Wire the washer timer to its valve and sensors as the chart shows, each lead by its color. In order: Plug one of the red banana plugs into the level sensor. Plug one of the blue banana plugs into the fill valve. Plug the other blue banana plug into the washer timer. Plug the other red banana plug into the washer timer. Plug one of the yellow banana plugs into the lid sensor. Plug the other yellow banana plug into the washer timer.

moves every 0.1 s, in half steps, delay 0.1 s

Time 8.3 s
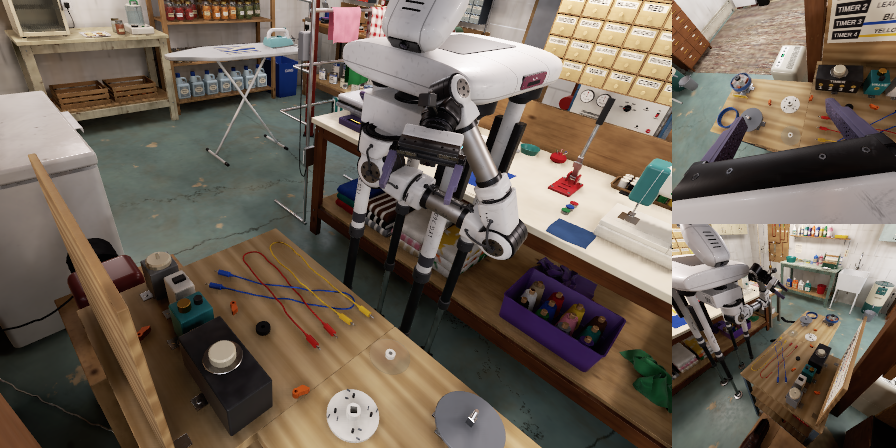C535 R543584399468557424409503541110e609626430

hold
B500498501
B499494503
B499488505
B498481508
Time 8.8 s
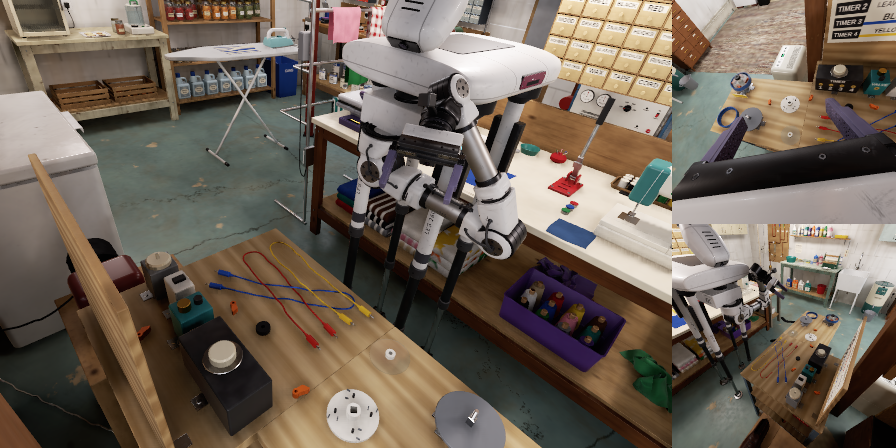C535 R543584399468557424409503540110e609626431

B498475511
B497469513
B496465514
B496462516
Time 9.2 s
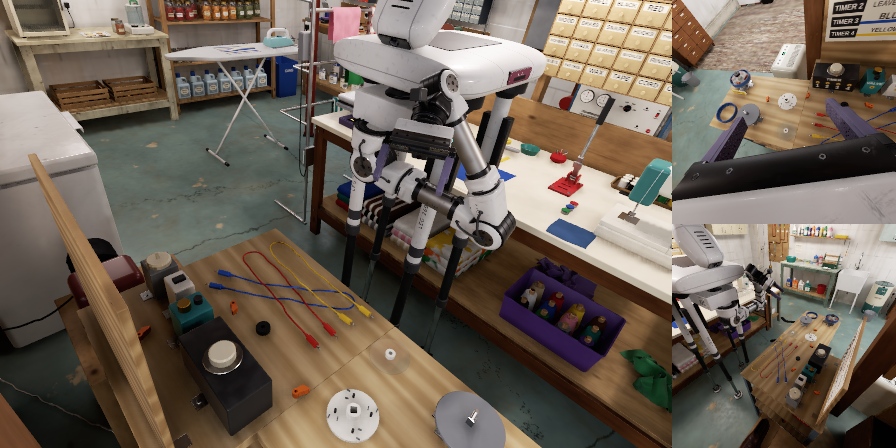C535 R540584407471557423407503537110e606626439

B496459518
B496457519
B496457518
B496457518
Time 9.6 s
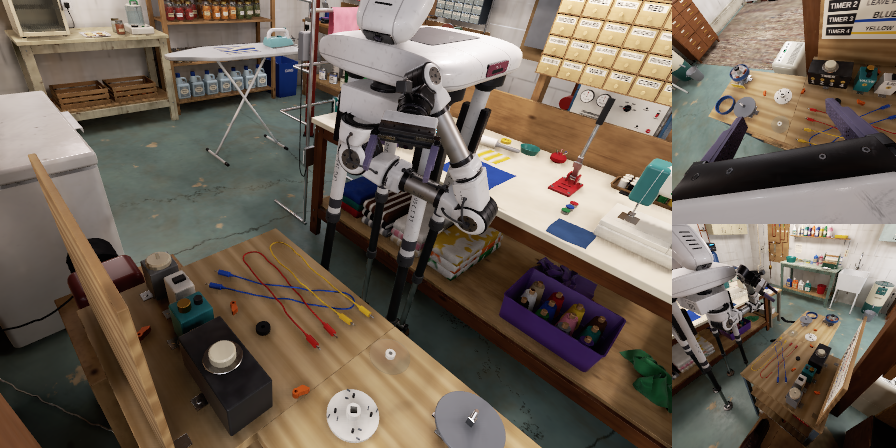C535 R536584419475557422405503533110e600626454

B497459518
B497461517
B497464515
B497468513
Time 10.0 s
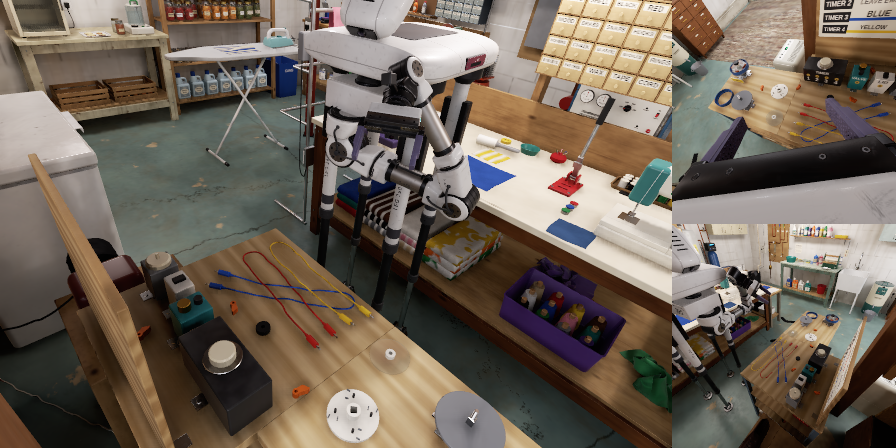C535 R531584430479557421404503528110e594626468

B497473512
B497479509
B498485507
B499491504
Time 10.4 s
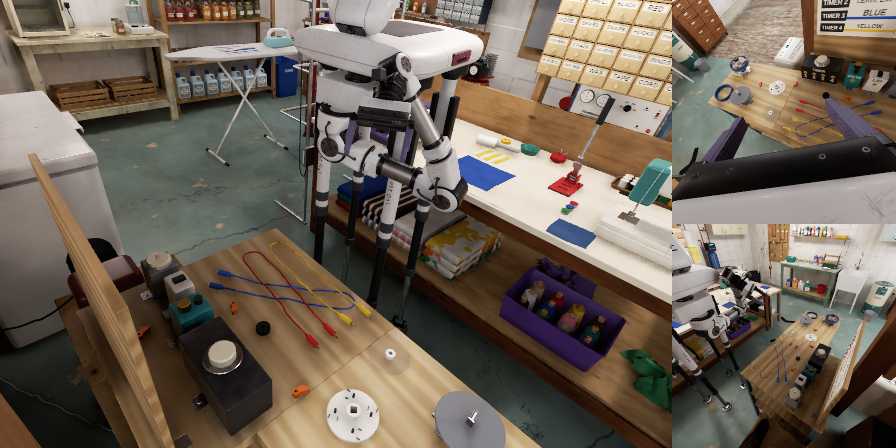C535 R528583437481557420403503525110e589626478

hold
hold
hold
hold
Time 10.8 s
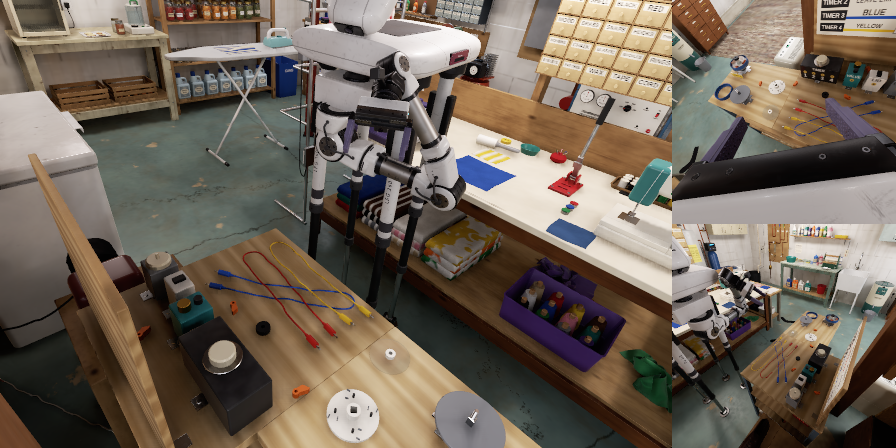C535 R528584437482557420403503524110e588626480

hold
hold
R499498497499500502500
R495492492498498506500
R488486485494494511500e500498496
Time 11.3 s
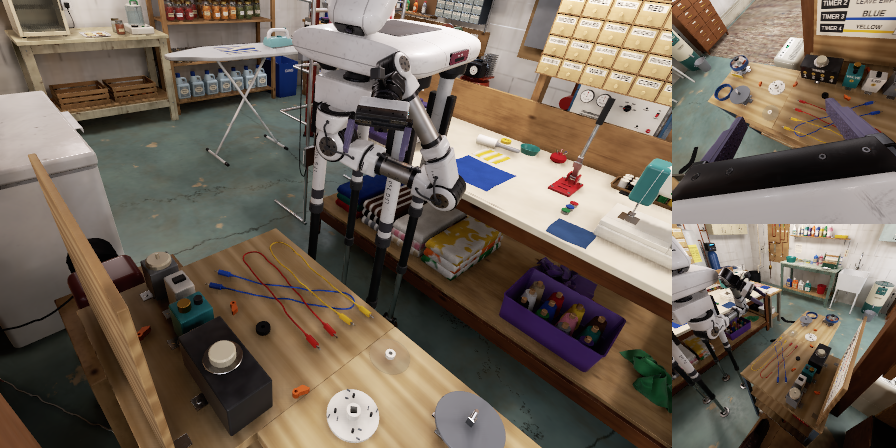C535 R527583437481557420403502524110e588626480

R482482479492492516500e501496498
R478474473489492524500e497494497
R475466465485490529500e498498495
R470460461484490532500e495498490
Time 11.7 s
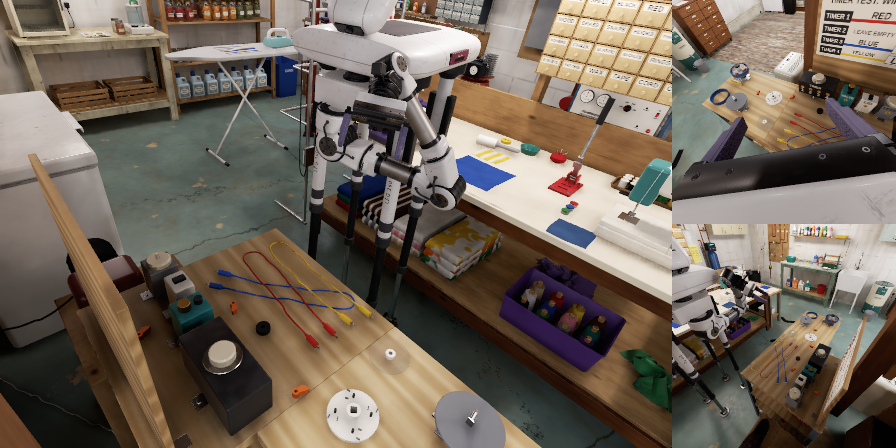C535 R524579432479549415402490519110e587625479

R467452458482490536500e494494487
R461444456478492541500e495494490
R459438455474492546500e493496489
R454432457473496550500e492492488
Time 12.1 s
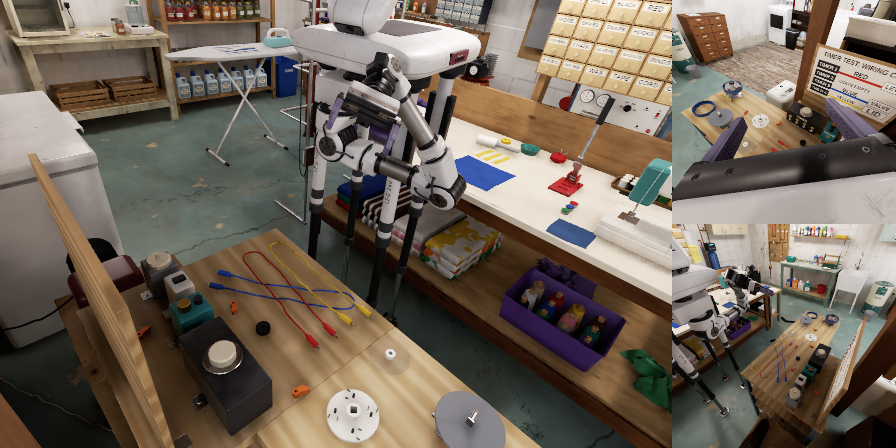C535 R516568423474530408407466515110e586623476

R449426460472500553500e493492489
R445420465469504555500e490490486
R440416471468510556500e487490482
R434414482467518554500e489492483
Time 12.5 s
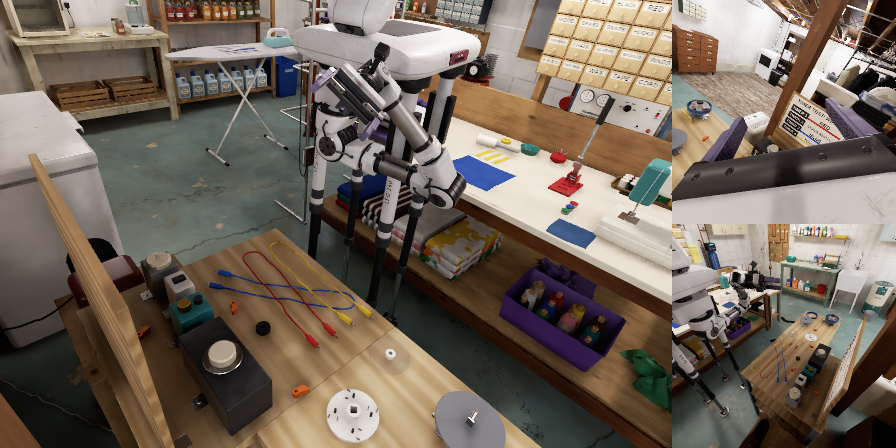C535 R506553415468500405426438525110e584621474

R427416494465526553500e488490485
R420422509467534549500e485492482
R413430523468542546500e485490482
R406440535471550538500e485488482
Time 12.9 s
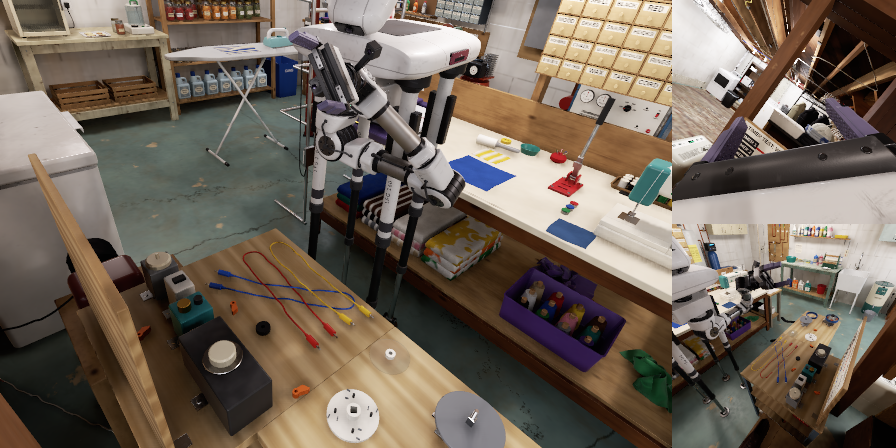C535 R490536414456466417459425552110e582618470

R403456547474556531500
R405470554476558523500
R413484555478558513500e500476500
R420498555482556504500e532428533
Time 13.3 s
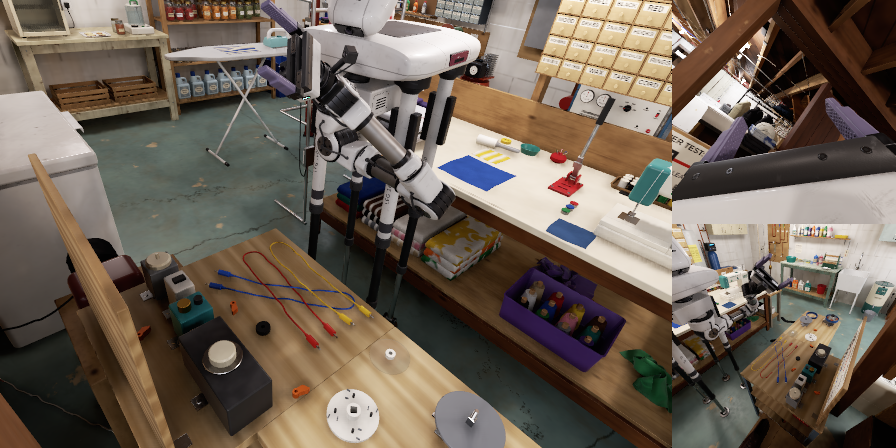C535 R471527424439443446500431573110e574622461

R425518558485554490500e523440525
R423540552489550479500e500478500
R421562545489544466500e496476499
R426580543493538457500e496474499
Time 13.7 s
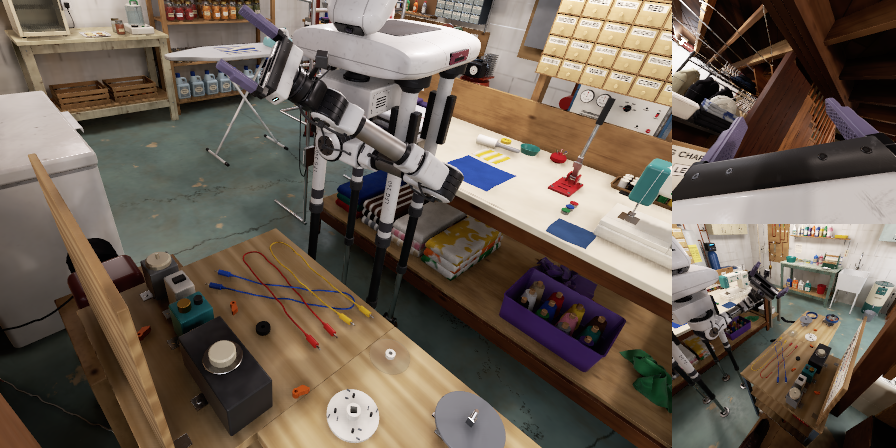C535 R454533434419445477521438575110e577611465

R431602532501530447500e494472498
R439622514505522440500e494474498
R449634498507512434500e494470498
R465638491506502432500e494470498
